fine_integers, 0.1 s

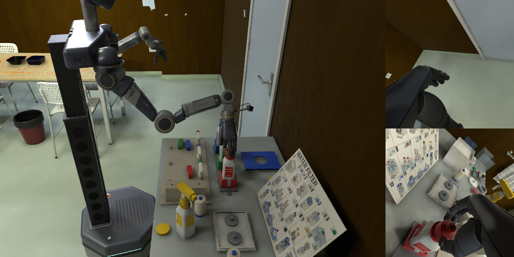R 556 -436 200, 0 0 -100, -26 -97 0, 31, tips 15 24 124, 24 69 125, 7 70 126, -10 41 62, -21 40 55. L 412 500 313, 0 0 -100, -79 -62 0, 96, tips 15 12 123, 21 -106 124, 4 -106 125, -13 -107 122, -28 -104 102. Base. Camera 104 -1419 986, 23 82 -53, 96 -27 0
55613,-43551,19950,31144,-4067,-15,3112,1481,2362,12449,2389,6936,12521,652,7011,12566,-1025,4079,6172,-2107,4011,5549,41234,50024,31260,28248,-13731,-27,9600,1506,1205,12307,2107,-10569,12422,400,-10622,12529,-1250,-10689,12155,-2810,-10438,10221,0,0,0

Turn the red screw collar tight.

55529,-43541,19898,30664,-6765,-32,2795,1481,2462,12449,2387,6824,12517,652,6911,12566,-1025,4079,6072,-2051,4010,5531,41215,49996,31285,28255,-13737,-22,9600,1506,1205,12307,2107,-10569,12422,400,-10622,12529,-1251,-10688,12155,-2811,-10438,10221,-1,-9,2
